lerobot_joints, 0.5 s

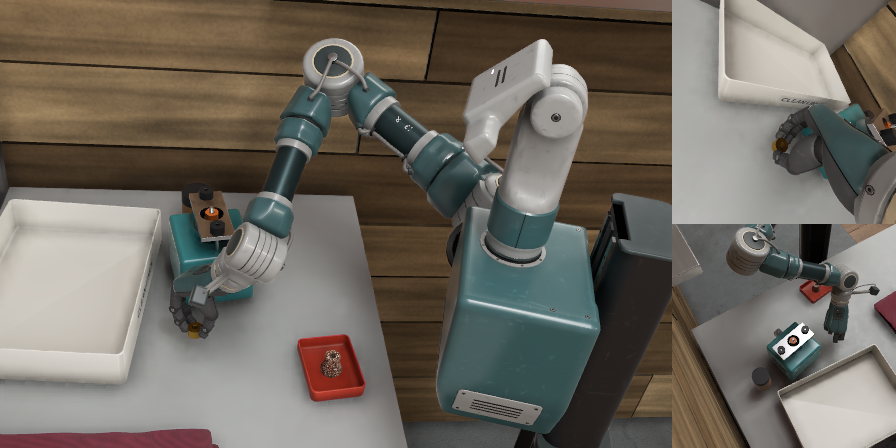R joints 109 33 -126 123 -124 75 -59, 487 -85 52, -2 2 -100, 92 -38 -3, 16, tips 15 32 124, 24 63 125, 6 63 125, -9 41 57, -21 41 52. Torso joints 622. Base. Camera 183 781 953, 9 -80 -59, -98 -19 11
{"j1.pos": 109.2, "j2.pos": 32.7, "j3.pos": -125.9, "j4.pos": 123.0, "j5.pos": -124.4, "j6.pos": 75.4, "j7.pos": -58.6, "grip.pos": 17, "thumb_x.pos": 15.2, "thumb_y.pos": 32.1, "thumb_z.pos": 124.1, "index_x.pos": 23.8, "index_y.pos": 63.3, "index_z.pos": 125.3, "middle_x.pos": 6.0, "middle_y.pos": 63.4, "middle_z.pos": 124.9, "ring_x.pos": -9.4, "ring_y.pos": 40.8, "ring_z.pos": 57.0, "little_x.pos": -21.5, "little_y.pos": 40.7, "little_z.pos": 51.6, "t1.pos": 622.4, "forward.pos": 0.0, "left.pos": 0.0, "turn_left.pos": 0.0}

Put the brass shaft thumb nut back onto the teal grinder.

{"j1.pos": 122.0, "j2.pos": 40.1, "j3.pos": -121.6, "j4.pos": 125.2, "j5.pos": -111.9, "j6.pos": 76.4, "j7.pos": -72.4, "grip.pos": 1, "thumb_x.pos": 18.2, "thumb_y.pos": 55.1, "thumb_z.pos": 116.1, "index_x.pos": 21.7, "index_y.pos": 51.8, "index_z.pos": 121.3, "middle_x.pos": 6.0, "middle_y.pos": 52.9, "middle_z.pos": 120.9, "ring_x.pos": -10.6, "ring_y.pos": 43.0, "ring_z.pos": 55.7, "little_x.pos": -21.3, "little_y.pos": 41.2, "little_z.pos": 51.0, "t1.pos": 622.9, "forward.pos": 0.0, "left.pos": 0.0, "turn_left.pos": 0.0}
